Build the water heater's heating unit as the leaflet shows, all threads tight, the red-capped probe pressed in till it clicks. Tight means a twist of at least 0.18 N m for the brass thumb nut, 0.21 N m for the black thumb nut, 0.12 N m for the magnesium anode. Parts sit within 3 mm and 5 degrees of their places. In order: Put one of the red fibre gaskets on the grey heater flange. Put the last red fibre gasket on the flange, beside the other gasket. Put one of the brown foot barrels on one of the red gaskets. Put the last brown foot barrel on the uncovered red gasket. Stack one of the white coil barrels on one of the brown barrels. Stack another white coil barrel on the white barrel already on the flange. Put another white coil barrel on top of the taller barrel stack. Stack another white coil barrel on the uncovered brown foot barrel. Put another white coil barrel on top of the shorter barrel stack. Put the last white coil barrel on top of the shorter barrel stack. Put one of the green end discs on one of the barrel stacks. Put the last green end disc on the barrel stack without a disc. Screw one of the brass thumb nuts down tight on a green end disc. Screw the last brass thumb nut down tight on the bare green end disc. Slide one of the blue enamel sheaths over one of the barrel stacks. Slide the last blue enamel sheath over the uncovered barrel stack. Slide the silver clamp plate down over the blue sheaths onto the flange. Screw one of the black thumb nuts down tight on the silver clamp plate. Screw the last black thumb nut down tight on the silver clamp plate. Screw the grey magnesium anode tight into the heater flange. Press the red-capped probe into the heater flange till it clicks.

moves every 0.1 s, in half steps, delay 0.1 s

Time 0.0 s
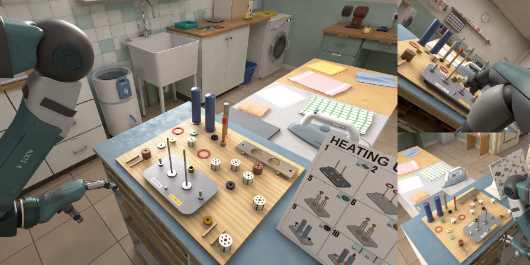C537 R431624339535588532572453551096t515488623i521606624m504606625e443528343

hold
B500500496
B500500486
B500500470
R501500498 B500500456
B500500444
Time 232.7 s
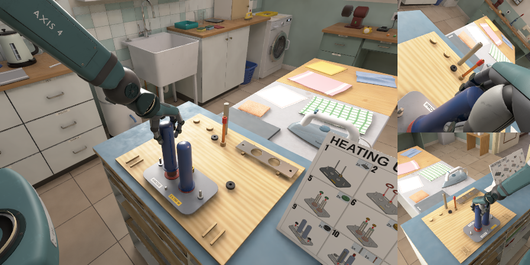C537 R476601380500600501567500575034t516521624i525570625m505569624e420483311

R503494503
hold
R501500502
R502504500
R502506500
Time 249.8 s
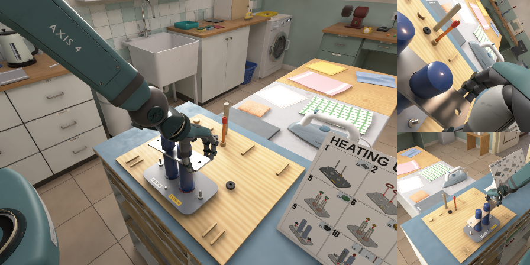C537 R500605356513598487570500572052t516512625i524579625m507579625e428485309

R500548502
R500548502
R500546500
R500542500
R500536500t499528494m500486497
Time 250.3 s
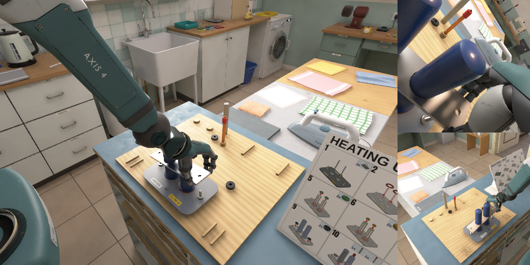C537 R500618356513598487570500572052t516512625i524579625m506579625e438489315

R500534500
R500534500
R500532500
R500528500
R500518500
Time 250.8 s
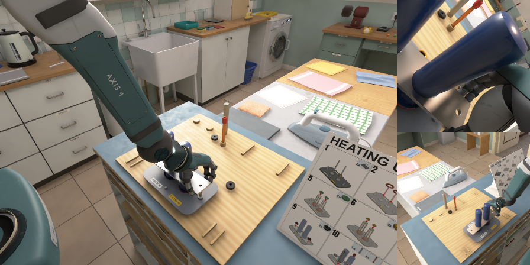C537 R500628356513598487570500571052t515512624i524579625m507579625e446494320

hold
hold
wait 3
R498496501
hold
hold
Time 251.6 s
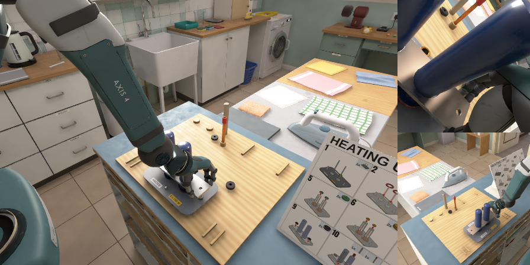C537 R500630356513598487570500571052t515512624i524579625m507579626e448496321

hold
R498498500500502500500
R498498500502502500500
R500498500502502500500
R500500500501502502500t502527495m499485496
R500498500500500502500
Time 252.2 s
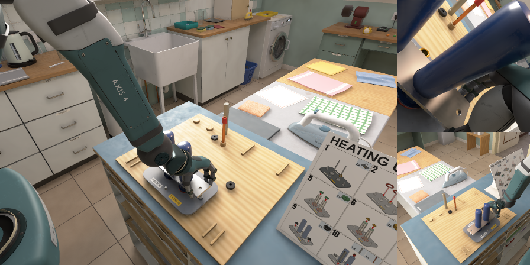C537 R500630356512599488571500570052t514512624i524579625m507579626e448496321

R500498500498498500500
R500498500499496498500
hold
R500498500499498498500
R500498500499496498500
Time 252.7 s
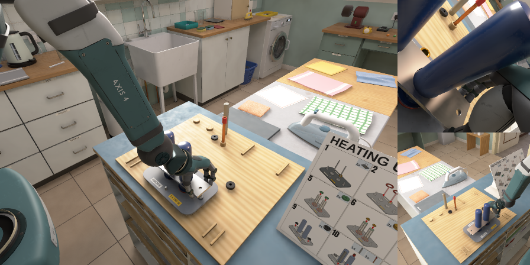C537 R500630356513598488570500571052t515512624i524579625m507579626e448496321

hold
R500500500498498500500
hold
R500498500500500500500
R498498500502502500500
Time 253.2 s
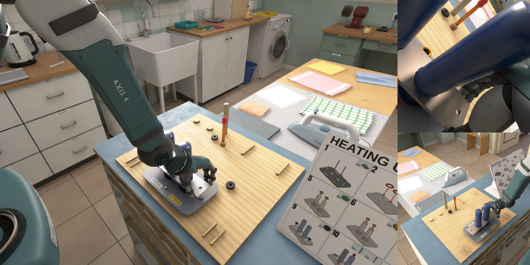C537 R500630356514598487569500573052t515512624i524579625m506579626e448496322

hold
R500498500500502502500
hold
hold
hold
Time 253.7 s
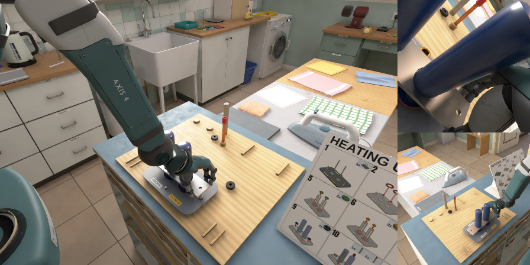C537 R500630356512598487570500571052t515512624i524579625m506579626e448496321

R500498500500498498500
hold
R498500500499496498500
hold
hold
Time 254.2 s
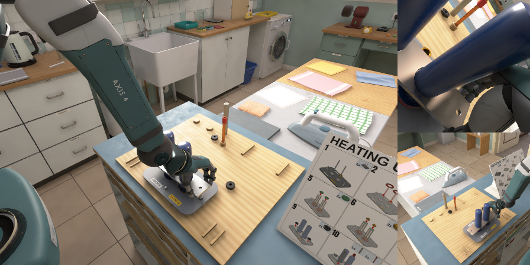C537 R500630356514598487569500573052t515512624i524579625m506579626e448496322

R500498502500500502500
R500498500501502502500
R498498500
R498498500502504500500
R498498500501504502500
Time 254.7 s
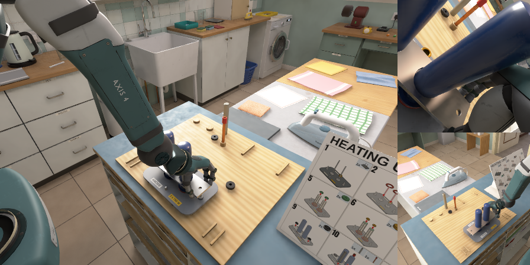C537 R500630356513598487570500572052t515512624i524579625m506579626e448496322

R498498500501504502500
hold
R500498498
hold
R502498499499498498500
R502498499499496498500
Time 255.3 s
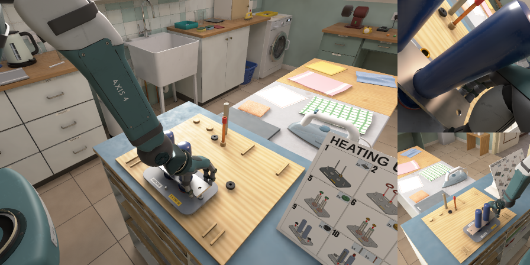C537 R500630356512599488571500570052t515512624i524579625m506579626e448496321

hold
hold
R500498500
hold
R500500500
R500504500
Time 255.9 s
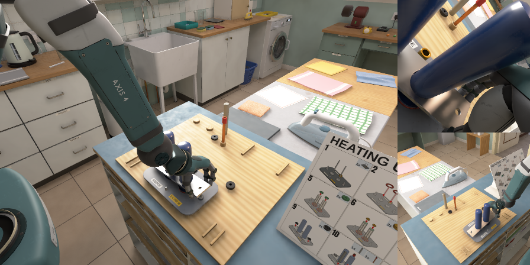C537 R500630356513598488570500571052t516512624i524579625m507579625e448496321

R500510500
R500512500
R500510500
R498508500
R498506500
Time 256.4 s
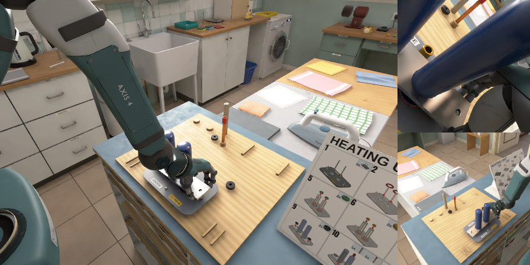C537 R500633356513598488570500571052t516512624i524579625m506579625e450497323

R500504500
hold
hold
hold
R498506500
R498514500
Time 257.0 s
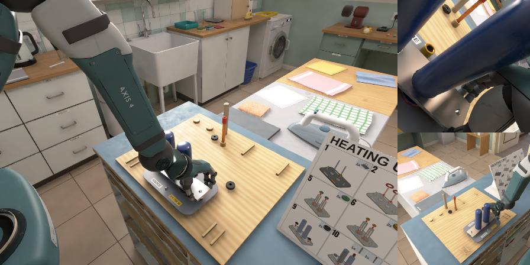C537 R500634356513598488570500571052t516512624i524579625m506579625e451498323

R500518500
R500516500t500521497i499490499m500489497
R500510500t500507500i500497500m500496500
R500504500t500499500i500501500m500501500
Rt500497500i500503500m500503500
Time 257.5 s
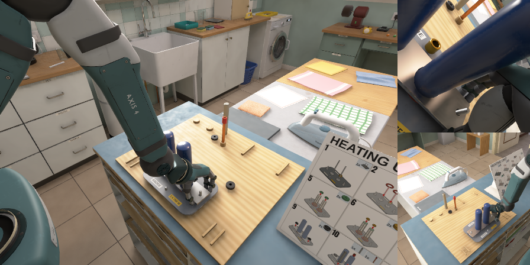C537 R500638356513598488570500571054t515511625i524579625m507579626e453501325

Rt500496500i500505500m500505500
Rt500493500i500509500m500509500
Rt500496500i500506500m500507500
hold
Rt500501500
